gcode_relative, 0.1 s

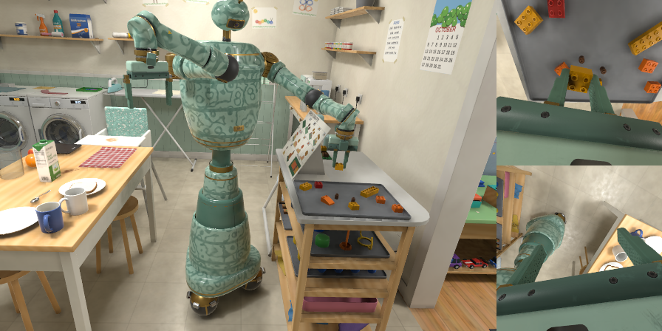R 336 -485 422, 0 0 -100, 0 -100 0, 110. L 572 207 154, -1 1 -100, 76 65 0, 30. Base. Camera 1264 -836 610, -72 58 -37, 61 79 5

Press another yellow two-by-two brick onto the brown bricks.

T2 G91 G1 X-0.7 Y20.2 Z11.5 A0.0 B-0.1 C0.4 S0.0
